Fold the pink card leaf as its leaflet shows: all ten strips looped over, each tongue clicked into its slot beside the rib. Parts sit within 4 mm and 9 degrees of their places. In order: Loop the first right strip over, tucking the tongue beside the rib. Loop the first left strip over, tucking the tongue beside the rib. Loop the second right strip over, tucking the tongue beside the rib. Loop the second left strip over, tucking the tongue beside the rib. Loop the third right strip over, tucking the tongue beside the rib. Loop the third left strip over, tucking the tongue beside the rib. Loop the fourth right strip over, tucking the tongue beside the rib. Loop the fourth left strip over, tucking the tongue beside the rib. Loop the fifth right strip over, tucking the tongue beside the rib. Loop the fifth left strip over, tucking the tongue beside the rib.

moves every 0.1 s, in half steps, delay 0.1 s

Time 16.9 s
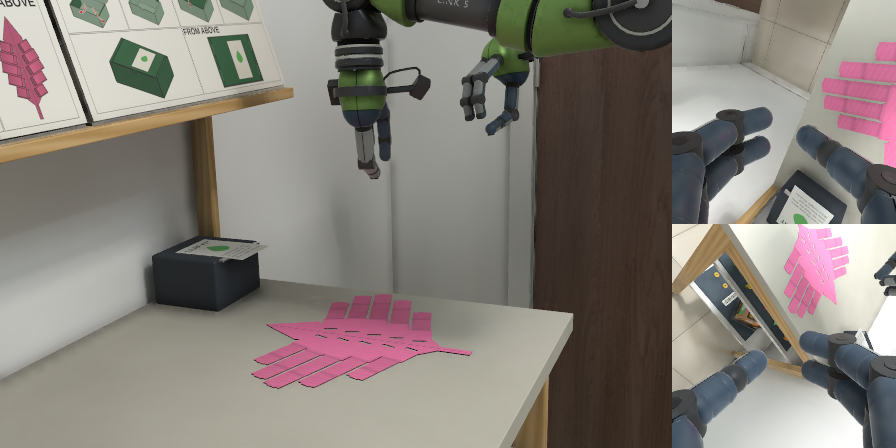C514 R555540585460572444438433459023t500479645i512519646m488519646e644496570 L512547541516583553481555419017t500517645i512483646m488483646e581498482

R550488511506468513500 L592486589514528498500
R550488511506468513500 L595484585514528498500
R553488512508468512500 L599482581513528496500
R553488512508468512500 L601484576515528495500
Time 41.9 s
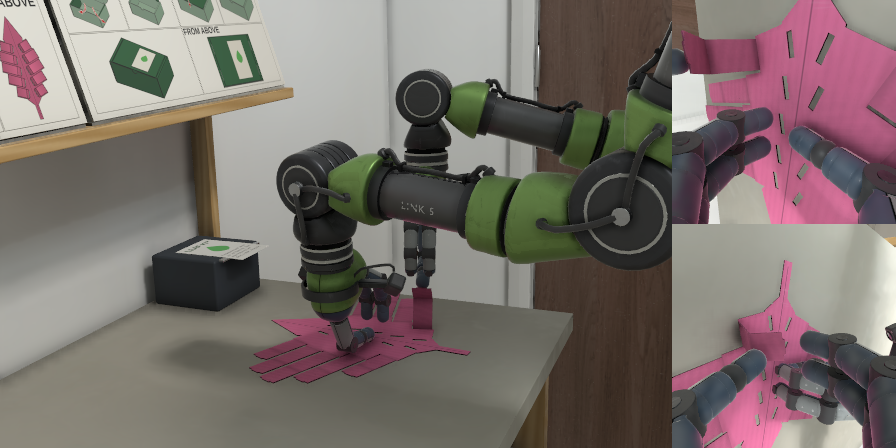C514 R522581515488574434486433428024t500479646i512520647m488520647e609541521 L504594506534571562466571438012t500512643i512484646m488484646e562541433

R492506464482500504500 Lt500515505
R488502461476500505500 Lt500516505
R491508476476502505500 Lt500517505
R496518500481506507500 Lt500518505
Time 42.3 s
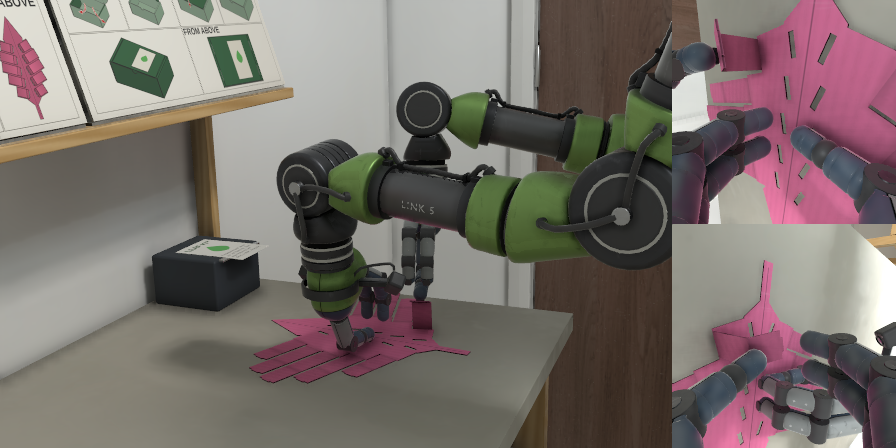C514 R520582509485565425488424437024t500479646i512520647m488520647e610541522 L504594506534571562466571438013t500513644i512484646m488484646e562541433

R501522511496506506500 Lt500518505
R501516506515506504500 L504510500t500519505
R500506496530504499500 L505510502t500520505
R499500489539504497500 L505510502t500520505
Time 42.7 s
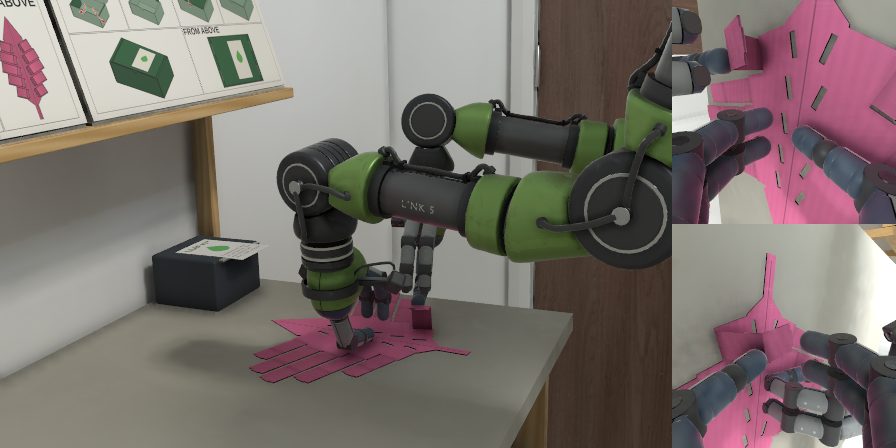C514 R520585510482568429487426434023t500479645i512520647m488520647e612542521 L504594507534571562466571438014t500514645i512484646m488484646e562541433

R498498487540504496500 L506510504t500521505
R499498489540504496500 L506510504
R500500491540502496500 L507510505t500521504
R500500491541502498500 L507510505t500521504
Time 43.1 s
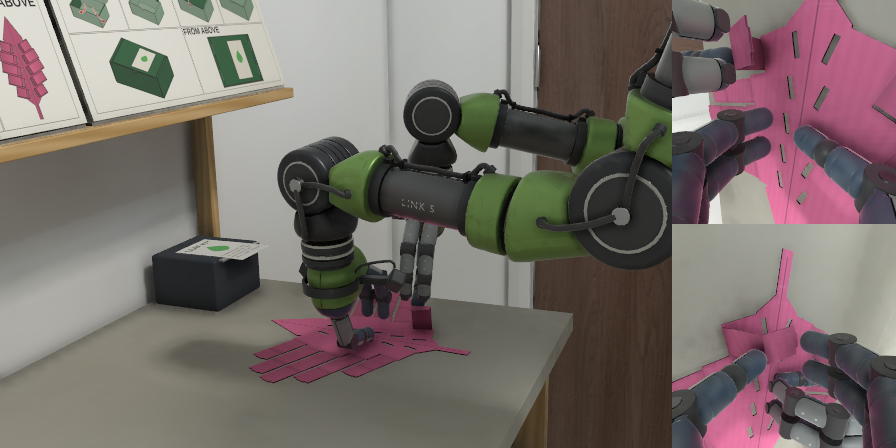C514 R519585508482583448484445418023t500479645i512520647m488520647e611542518 L504593507534571562466571438015t500516645i512484646m488484646e562541434

R500502491541502498500 L507510505t500521504
R500502491541502498500 L507510505
R498504492541502498500 L508510507
R500506491542502500500 L510510506
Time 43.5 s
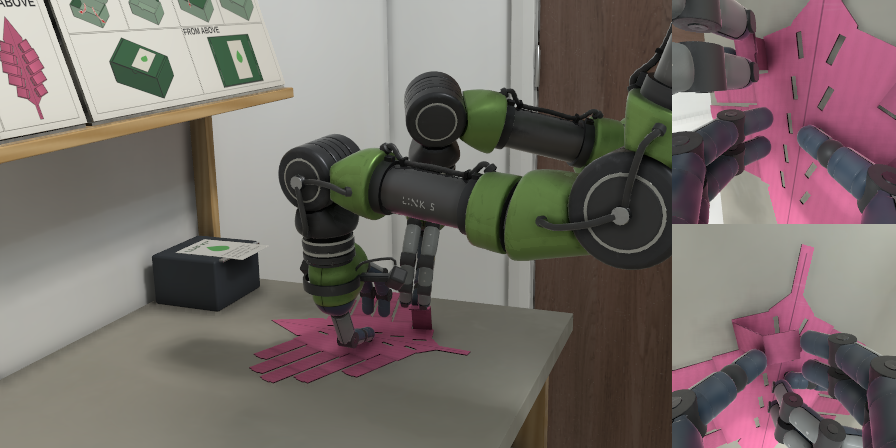C514 R519586508483593467482465408023t500479645i512520647m488520647e611542515 L504593507534571562466571438018t500519646i512484646m488484646e562541434

R502510495534502501500 L510510506
R504518498520502506500 L510510506
R503524505503502510500 L510510506t500516503
R505526511489504514500
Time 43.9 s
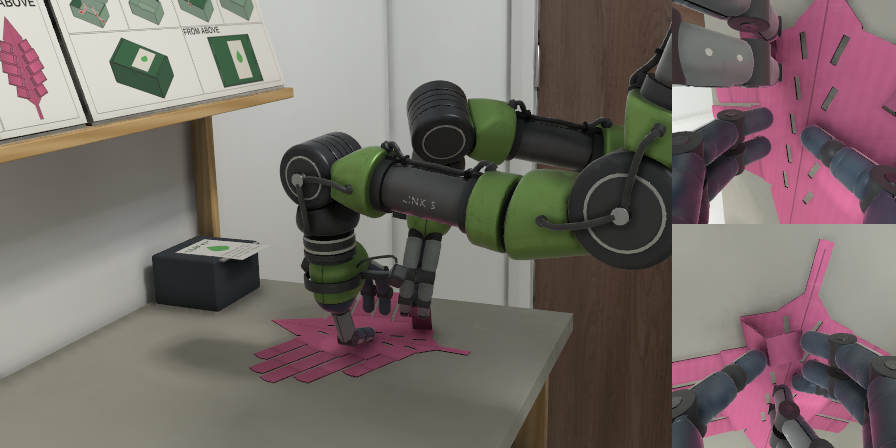C514 R519589507481597485482481404023t500479645i512520647m488520647e611542512 L505592508533571562466570438020t500521646i512484646m488484646e562541434

R505522511486502513500 Lt500514503
R503518507495502507500 Lt500513503
R502512504503500501500 Lt500512503
R500506500504500500500 Lt500511503
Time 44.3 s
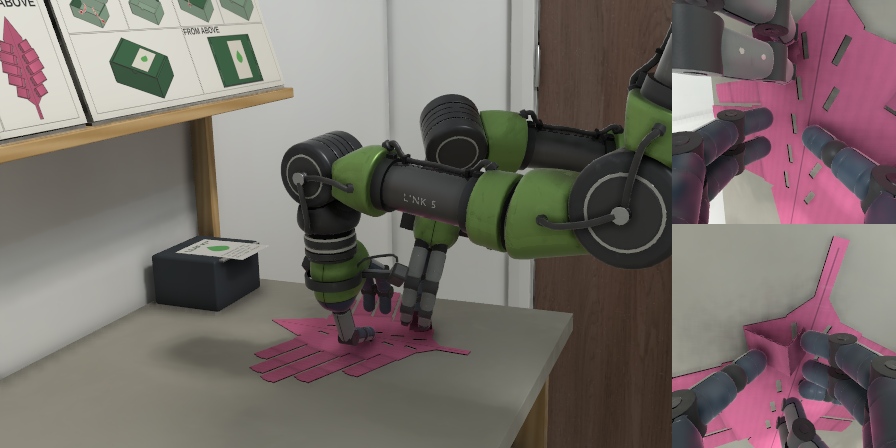C514 R520593508475595481481476405024t500479645i512520647m488520647e615543514 L505592508533571562466570438021t500521646i512484646m488484646e562541434

Lt500510503
Lt500510503
Lt500510503
Rt500501500 Lt500509503
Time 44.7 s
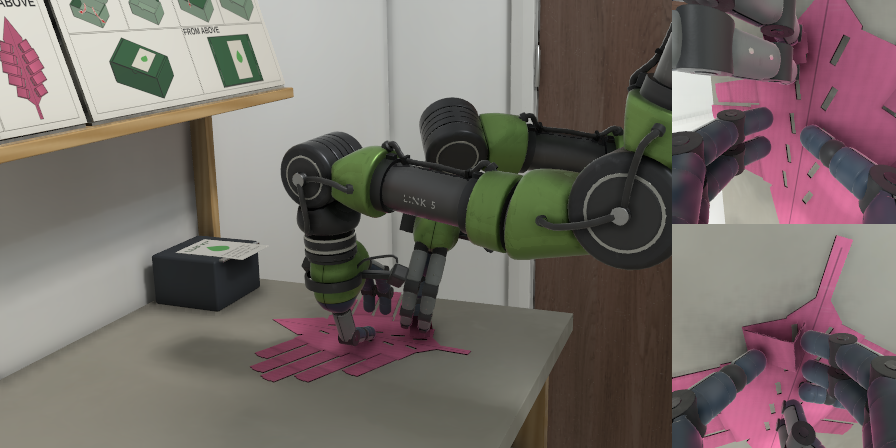C514 R519593508475595482482477404024t500479646i512520647m488520647e615543513 L505592508533571562466570438019t500520646i512484646m488484646e562541434

hold
hold
Lt500509502
R503500501 Lt500508502
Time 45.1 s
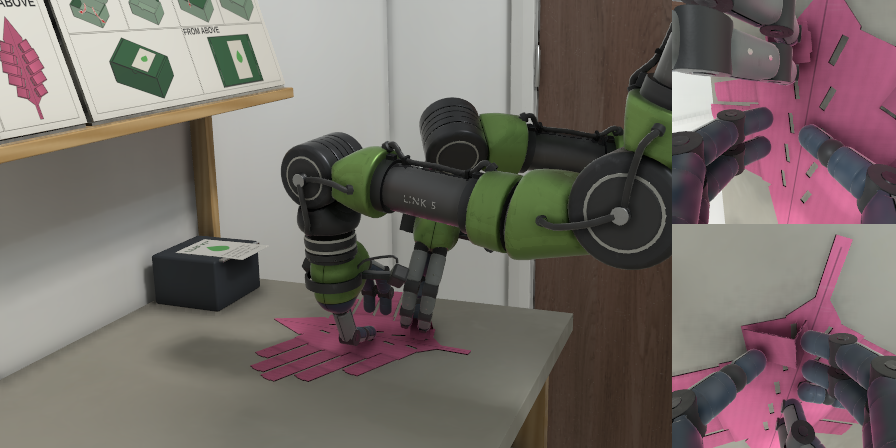C514 R519593508475595482482477404024t500479646i512520647m488520647e615543513 L505592508534571562466570438018t500519646i512484646m488484646e562541434

R504500503
R504502503502500499500t500502500
R504506500510502497500 Lt500508502
R502510495518500496500i500499500
R502510495521500497500
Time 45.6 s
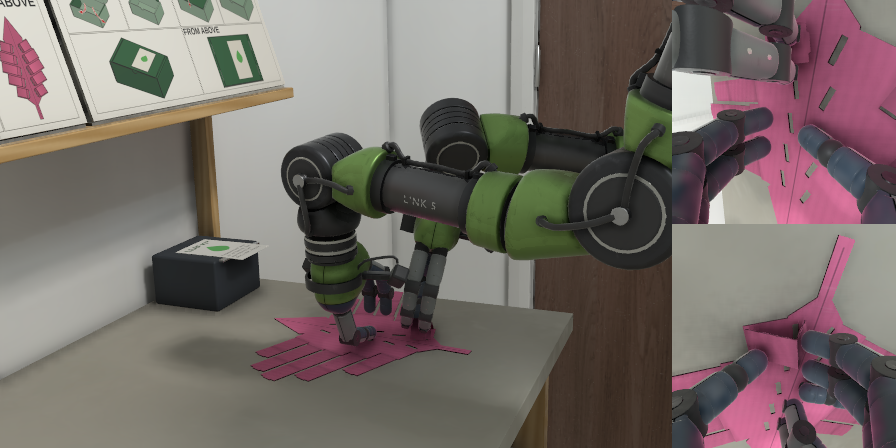C514 R520593509476596484481479404023t500480646i512520647m488520647e615543513 L505593508534571562466570438018t500519646i512484646m488484646e562541434

R503508496516500497500 Lt500507502
R504508503506500499500
R503508507497500499500t500500499
R504508505i500498500 Lt500507502
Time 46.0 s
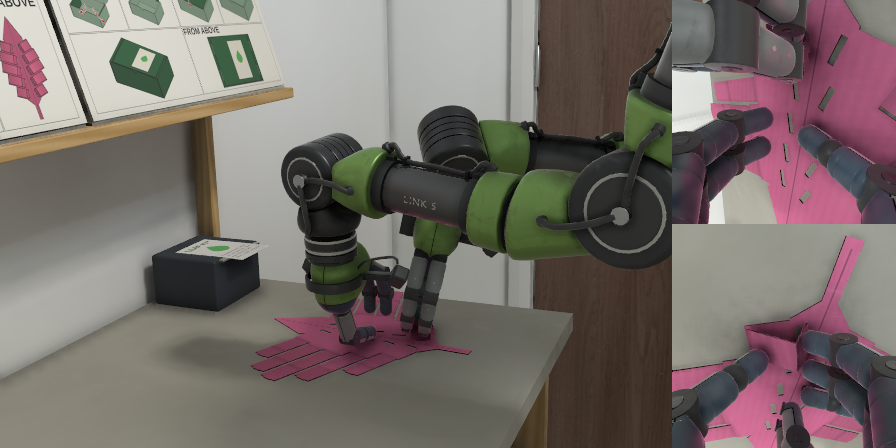C514 R520593508477597494481489402023t500480646i512521647m488520647e613542512 L505593508534571562466571438018t500518646i512484646m488484646e562541434

R503506501t500499500
R504504498494500501500
R504506498490500503500t500499501i500496500
R502506499490500503500
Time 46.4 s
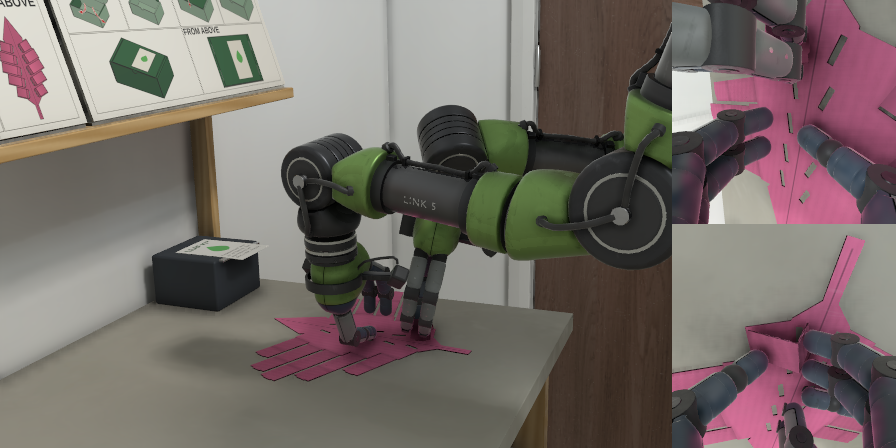C514 R520594508477597491481487403024t500480645i512521647m488520647e614542512 L505593508534571562466571438017t500518646i512484646m488484646e562541434

Rt500499501i500496499 Lt500506501
hold
hold
hold
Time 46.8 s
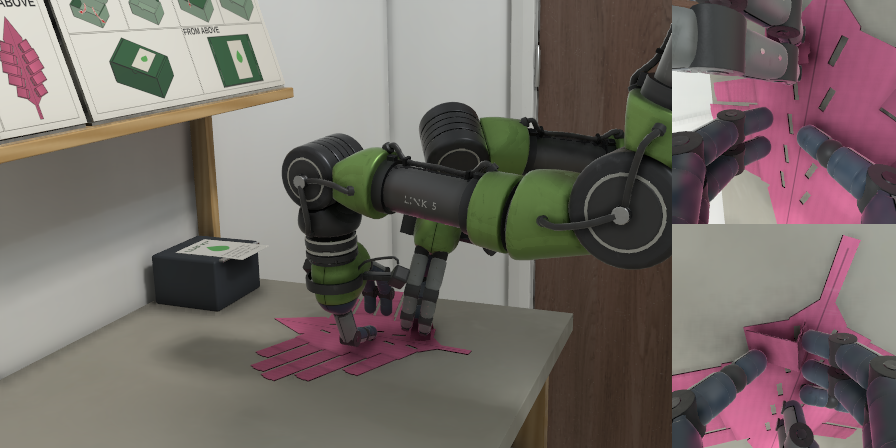C514 R520593508476596488481483403024t500479645i512520647m488520647e614543513 L505593508534571562466571438017t500518645i512484646m488484646e562541434

hold
R504508500500500500500i500496499 L504506498t500506502
R505508502502502499500t500500501i500496498 L503508496
R507510505
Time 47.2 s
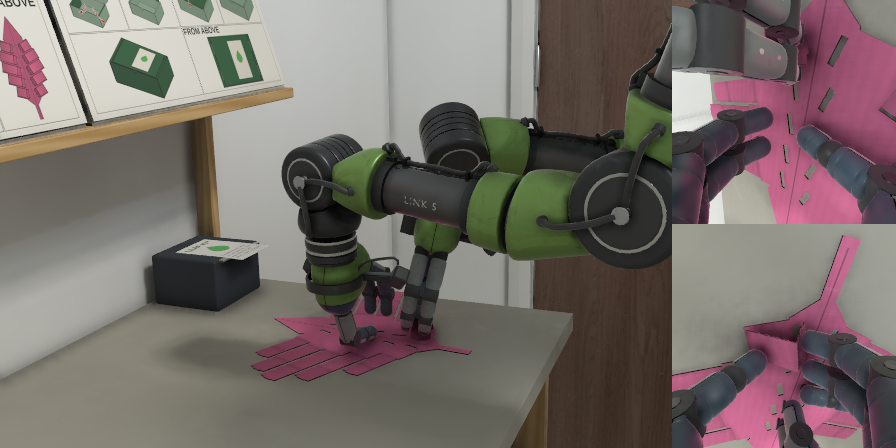C514 R520593509476596488480484403023t500479645i512520647m488520647e614543513 L505593508534571562466571438017t500518645i512484646m488484646e562541434

R505510506 L503506496
hold
hold
Lt500508503
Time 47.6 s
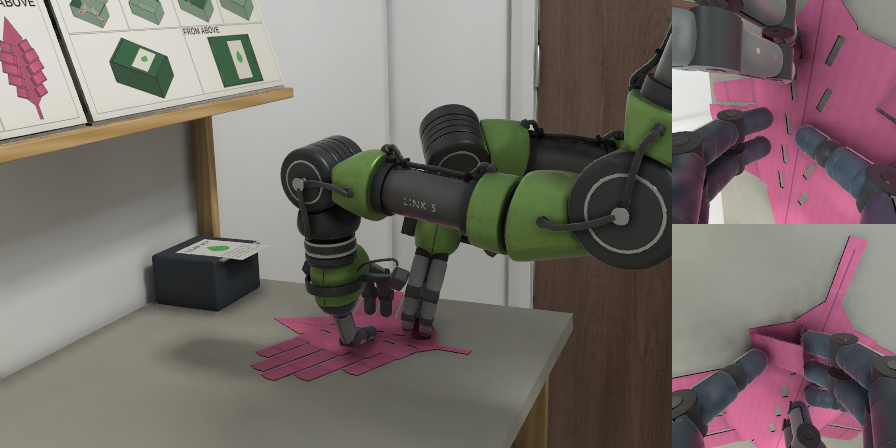C514 R520594509476597489480484403024t500479646i512520646m488520647e615543513 L505593508534571562466571438015t500516645i512484646m488484646e562541434

Lt500509503
R504504503
Ri500495500
R503504501
R501502497 Lt500510502
R503502496496500500500m500499499
R503502496494500501500t500500499
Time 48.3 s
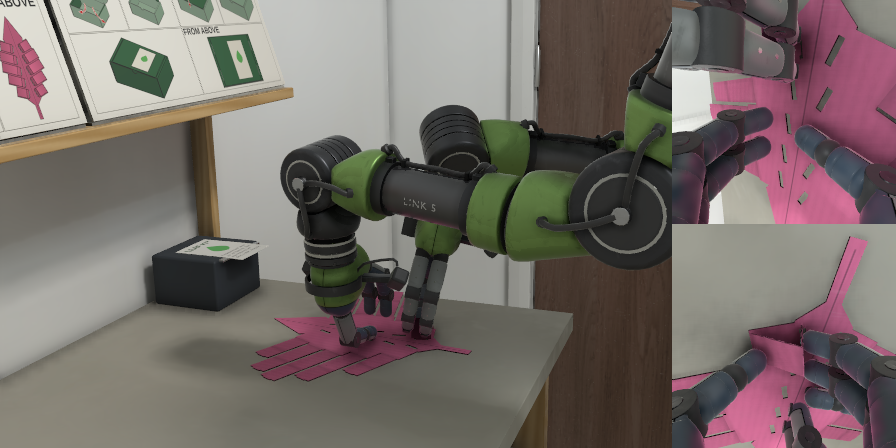C514 R520594509476597489480484403024t500478646i512520647m488520647e615543513 L505593508534570562466571438016t500516645i512484646m488484646e562541434

Rt500501499
Lt500510503
Rt500502499m500500501 Lt500511503
Rt500503499
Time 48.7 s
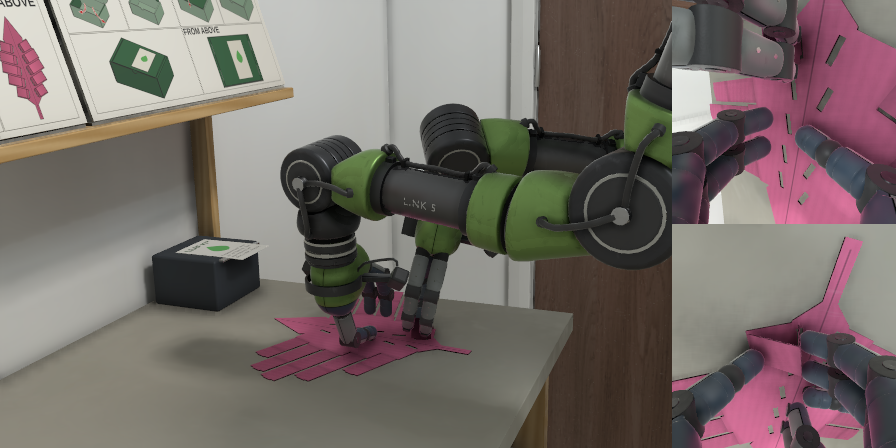C514 R520594509476596487480481404025t500477645i512519647m488519647e615543513 L505593508534571562466571438016t500517645i512484646m488484646e562541434

hold
R502502499t500502500i500499499m500502500
R502494499497498499500i500500499 L504504498t500511503
R501486497496498497500 L502498499
R499478498492500497500t500502499i500500499 L499480503500502500500
R498472501488504497500i500501500 L495464504500504500500
R499472503486506498500t500499500i500502501 L486460489498510501500
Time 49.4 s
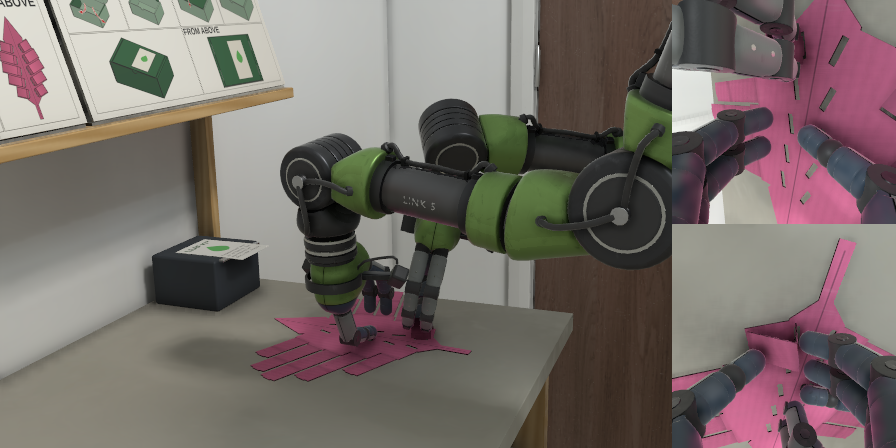C514 R520592508477596483480479404024t500479645i512519646m488521647e614543513 L505591508534571562466571438023t500523647i512484646m488484646e562541434

R499472503484508499500t500499501i500501501m500499500 L477466467498514501500t500497499i500499500m500499500
R496478502479508499500 L474478441498518501500t500493497
R488484503475510499500t500503500i500497500m500496500 L472490424496522502500i500498500m500498500
R470494503470512499500t500508497i500494498m500494498 L476498414496524502500
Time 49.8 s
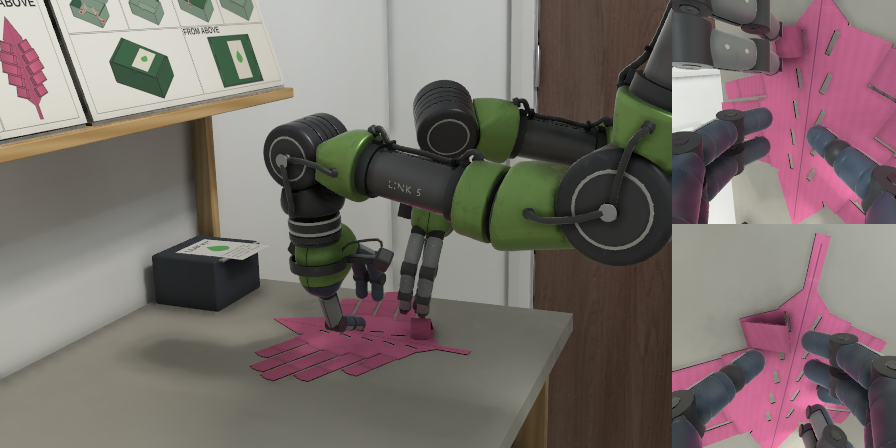C514 R519588509477594474475469408025t500478646i512520647m488521647e612542514 L501586502539571558460570441022t500522646i512483646m488483646e559540433

R454502502467512500500t500504500i500497500m500497500 L480506412497526504500i500498500m500498500
R441506497465512501500t500505499i500496499m500496499 L486512416497524504500
R438508490466512503500t500512495i500490497m500490497 L490516425497522504500t500501500i500498500m500498500
R445518487466514503500t500499501i500500501m500500501 L495516443496520502500
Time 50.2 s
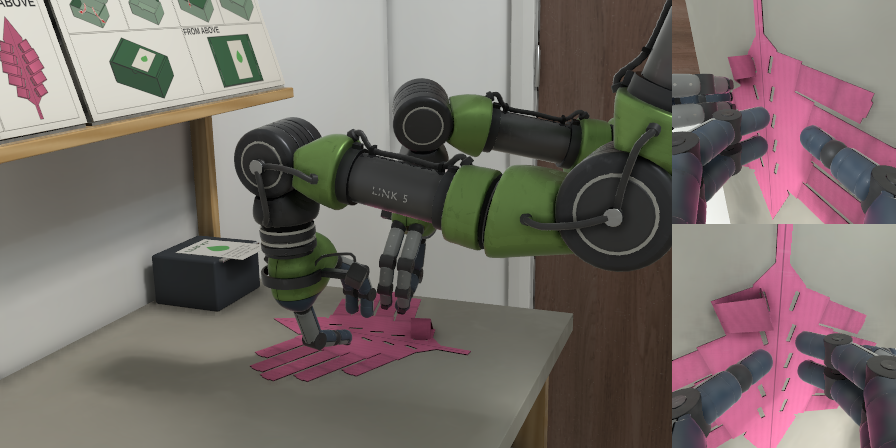C514 R511588508475587458469451418013t500485644i512515646m488515646e604540517 L497587487546573551451568446022t500520645i512481646m488481646e558540430

R461528488467514505500 L496518460496516502500
R485538501466512508500i500505502m500505502 L498516477496512502500
R503538512467512509500 L501516488
R511528514477508507500 L503510496
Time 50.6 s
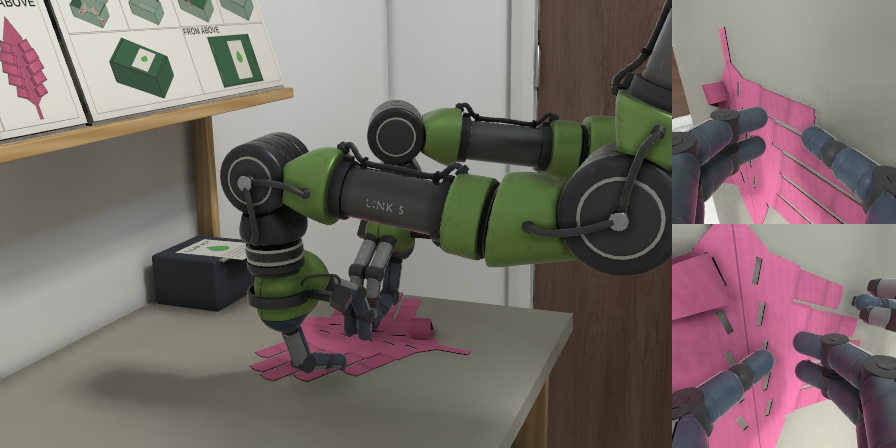C514 R504593507468576443465435433015t500483646i512516647m488516647e603539519 L496591480550574545445567450024t500521645i512480646m488480646e557540429

hold
Rt500494502
Rt500491503
Rt500489503
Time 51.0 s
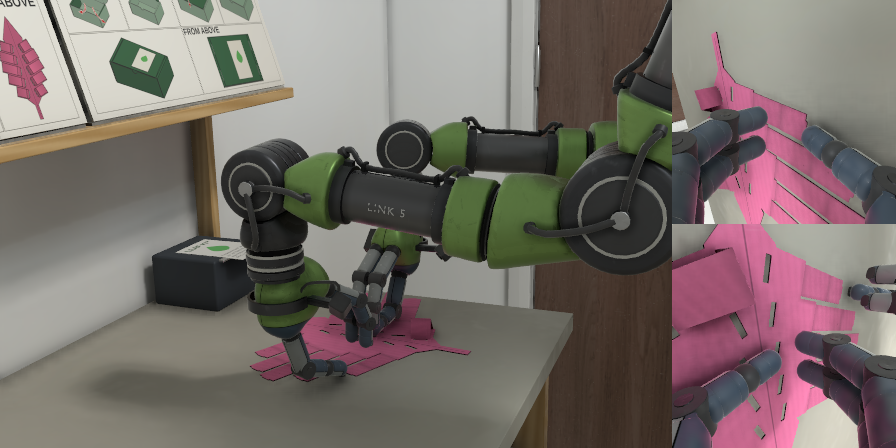C514 R505595508465570438465429439009t500490643i512516647m488516647e604540520 L496592480550574545445567450024t500521645i512480646m488480646e558540429

Rt500488503 L503500501
R505506497t500486504 L505506506
Rt500485504 L510512511
R505506497t500484504 L511510513
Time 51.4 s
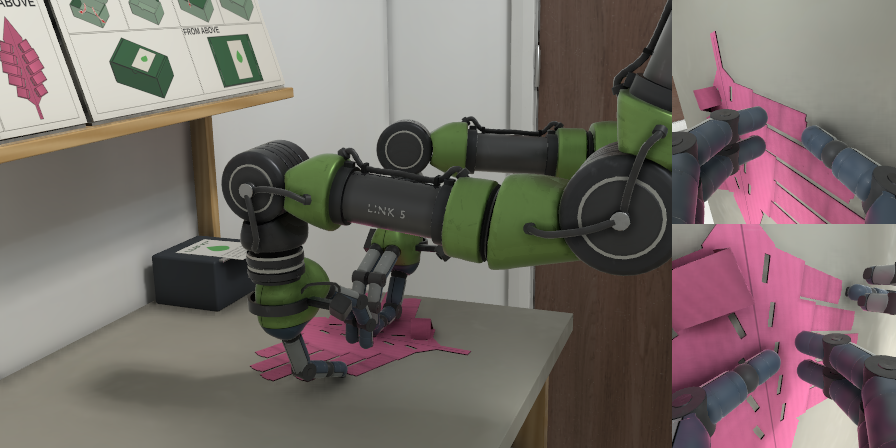C514 R505594508464570439465429439011t500488643i512516647m488516647e604540520 L497593480550574545445567450024t500521645i512480646m488480646e558540429

R505508497t500483504 L510502511
R506508495t500483505
Rt500482505 L504496505
Rt500482505 L504484503t500501501
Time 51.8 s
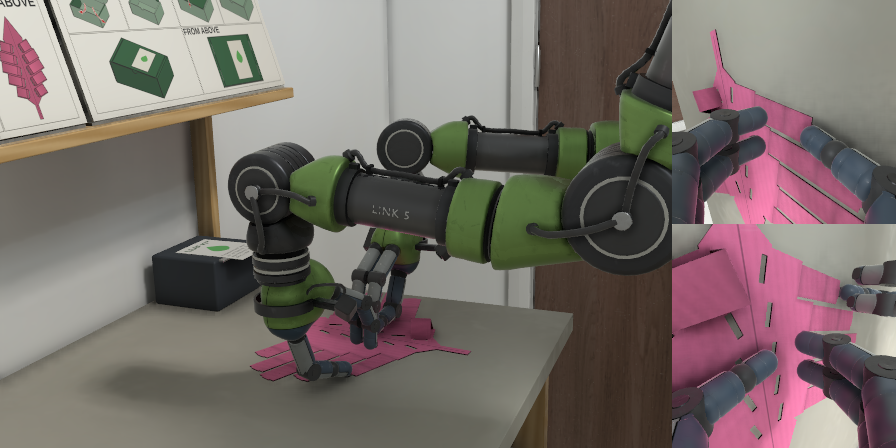C514 R505594508464570439465429439013t500486644i512516647m488516647e604540520 L498593481550575544445567450024t500521645i512480646m488480646e558540430

Rt500481505 L504474503
R507512497 L504474503
Rt500480505 L504480503
Rt500480504 L506490504t500498500
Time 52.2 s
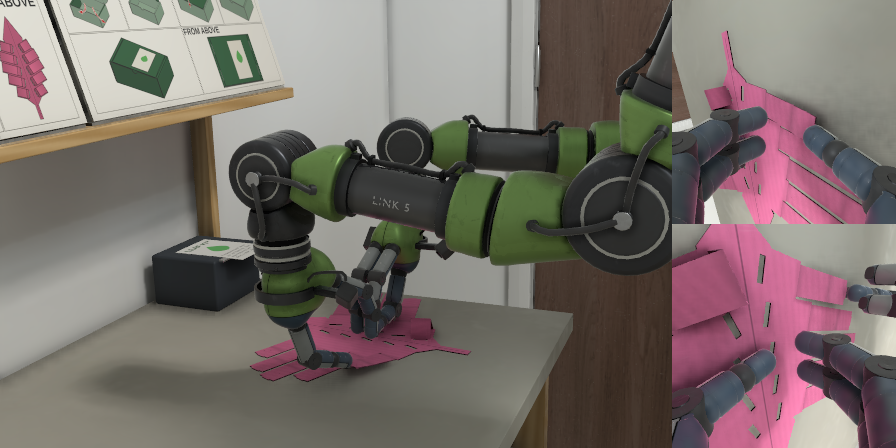C514 R504594508464570439465429439014t500485645i512516647m488516647e604540520 L498589482550575544445567450026t500523646i512480646m488480646e558540430

Rt500479504 L507498505
L508500507
Rt500478504 L507496505t500498499
L499492498
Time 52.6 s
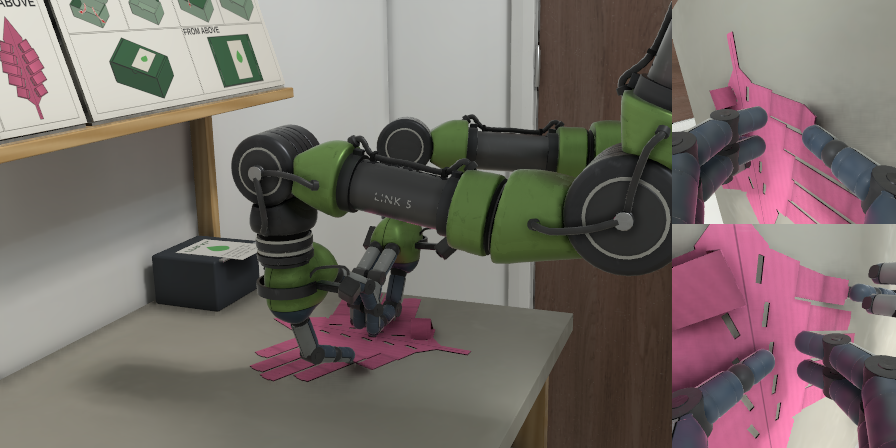C514 R504593507464570439465429439015t500485645i512516647m488516647e604540520 L499588482550575544445567450025t500522646i512480646m488480646e559540430

Rt500478504 L490494489502500499500
L485512487
Rt500477505 L488530488
L493530495t500501500
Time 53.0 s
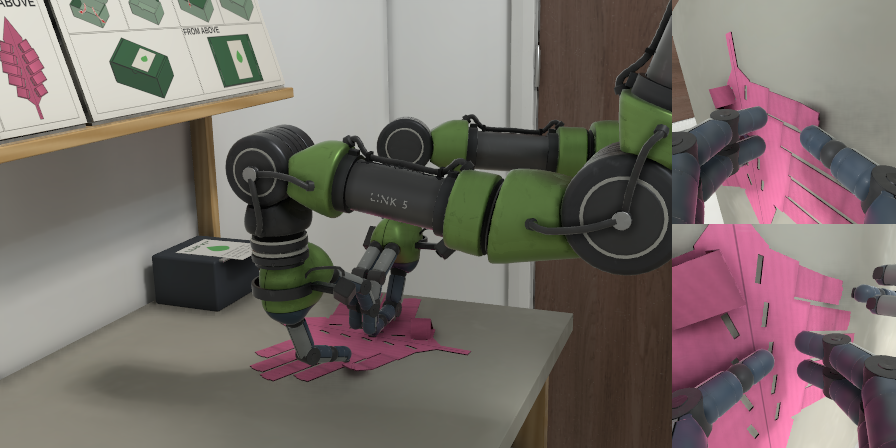C514 R504593507464570439465429439015t500484645i512516647m488516647e604540520 L497590481550574545445567451023t500520645i512480646m488480646e558540429

Rt500476505
hold
Rt500476504
hold
Rt500476504 L503500501
Rt500475504 L506502504
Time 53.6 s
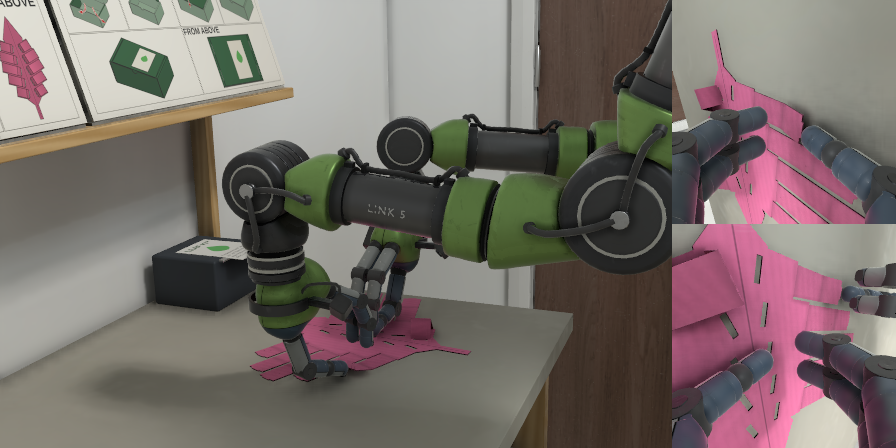C514 R504593507464570439465429439016t500484645i512516647m488516647e604540520 L497592480550574545445567451024t500521645i512480646m488480646e557540429

L511504508
L511500510
L509492509
L508482507
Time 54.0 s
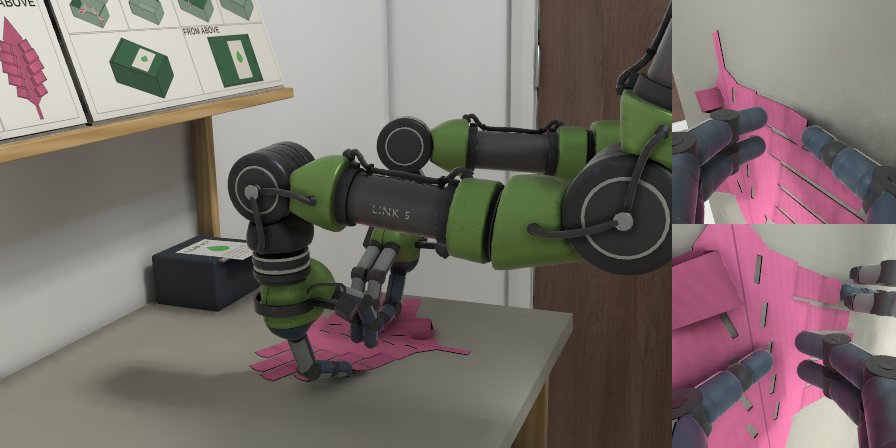C514 R504593507464570439465429439016t500483645i512516647m488516647e604540520 L498592481550574545445567450025t500522645i512480646m488480646e558540429

Rt500474504 L508478507t500499500
L511474510501498502500
L514470511504494505500
L517466512509492505500t500499500
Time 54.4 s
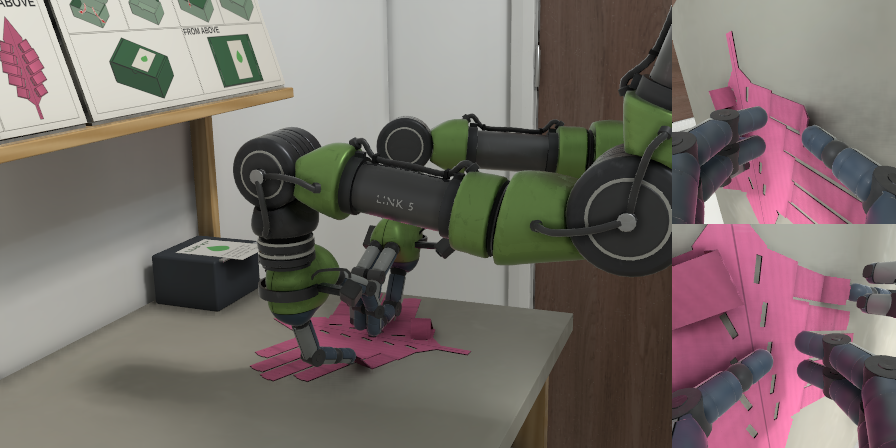C514 R504593507464570439465429439016t500483645i512516647m488516647e604540520 L500588483548575546445567450024t500521645i512480646m488480646e560541429

Rt500473504 L520464515511490504500
L522464518512492501500
R508516498 L526464521510494497500
R506516499 L528468526510498493500
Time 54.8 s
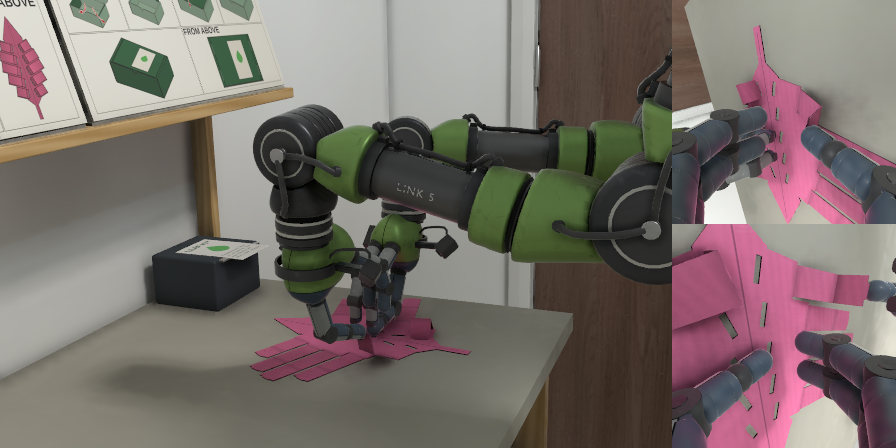C514 R504593507464570439466429439016t500483645i512516647m488516647e604540520 L503581486545572553446569452024t500521645i512480646m488480646e564542427

Rt500473504 L529474528508502489500
R506514499 L529480528509504487500
L526488525508504485500
R506512499 L517502516506504486500
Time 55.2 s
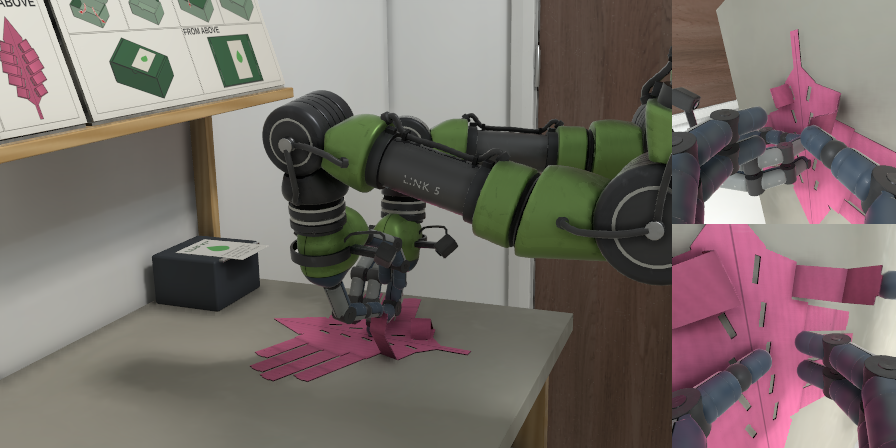C514 R504593507464570439465429439017t500482645i512516647m488516647e604540520 L508578490549567556450574455024t500521645i512480646m488480646e565542428

L507516510506504488500
R506512499 L503526507504504489500
L503530512503504492500
R507512501 L505530515
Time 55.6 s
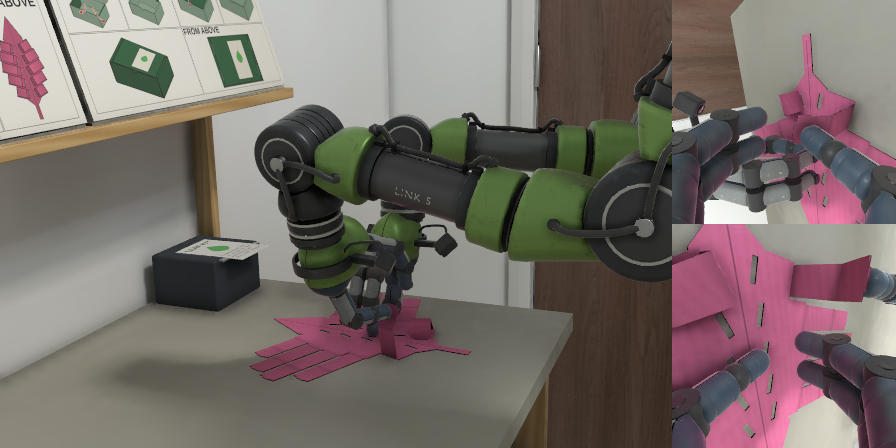C514 R504593507464570439465429439018t500481646i512516647m488516647e603540520 L509580492556561556455579459024t500521645i512480646m488480646e563542429

R507512501t500476503 L507528519500502500500
Rt500477503 L510518515492500511500
L511508513484498521500
Rt500478503 L511502508476496529500t500501500
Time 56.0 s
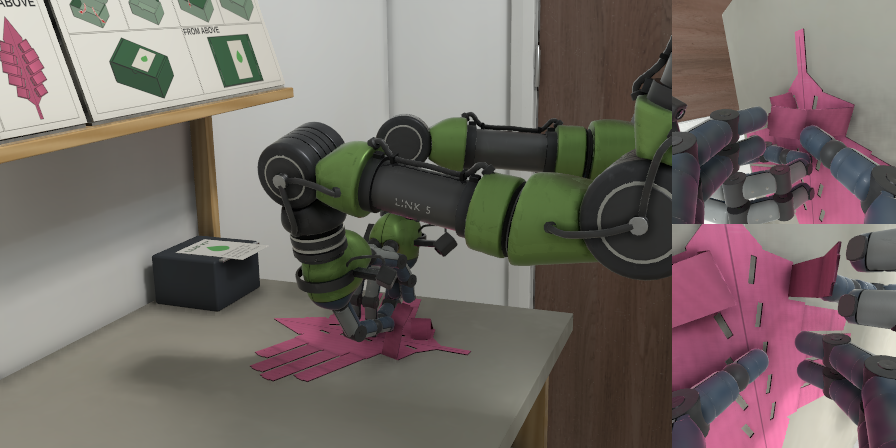C514 R504592507464570438465429439019t500480646i512516647m488516647e604540520 L511585495553565554451576457023t500520645i512480646m488480646e564542430

L511500508475496532500
Rt500479503 L508500507476496534500
L508500507476496534500
Rt500480503 L510500506476498534500
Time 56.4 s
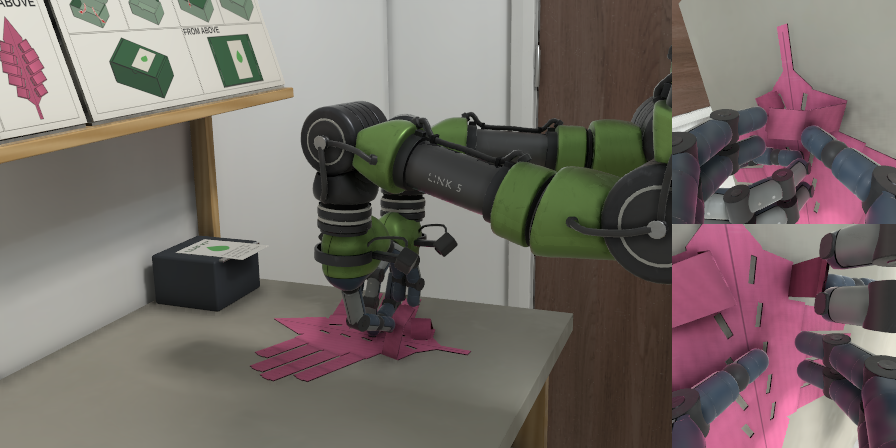C514 R504592507464570438465429439019t500480646i512516647m488516647e604540520 L512585496538582544439557445024t500521645i512480646m488480646e569543429

L510500506476498534500
Rt500481503 L510502506476498534500
L508504507476498534500
Rt500482503 L507504505476498534500
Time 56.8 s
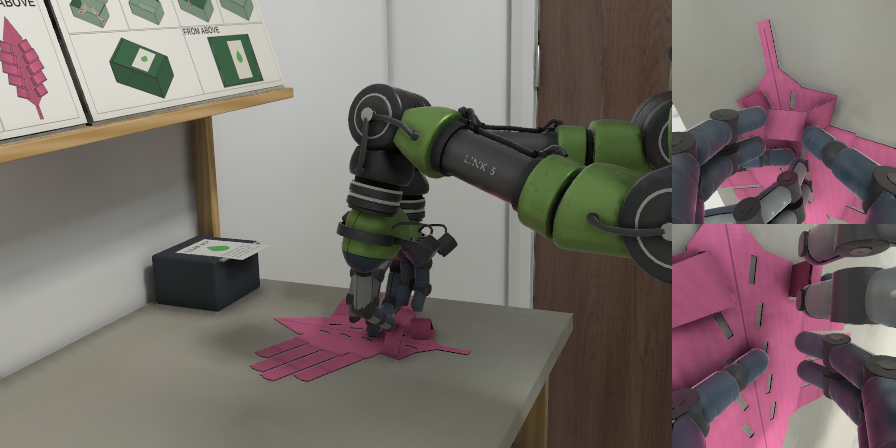C514 R504592507464570438465429439019t500480646i512516647m488516647e603540520 L513586496519593532430536438024t500521645i512480646m488480646e573543429

L507508505478498533500i500501500
L505514502488498526500
Rt500483503 L502522499501498515500
L497526493512496503500
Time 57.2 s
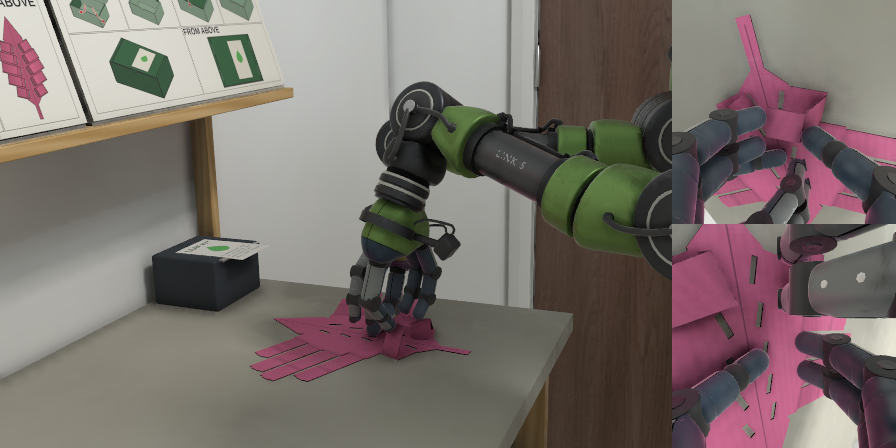C514 R504592507464570438465429439018t500481646i512516647m488516647e603540520 L513588497503597524427519435025t500521645i512479647m488480646e577544428

Rt500483503 L494526492520496495500i500502500
Rt500484503 L495522494513498496500i500501500
L499514498504500503500
L502508499
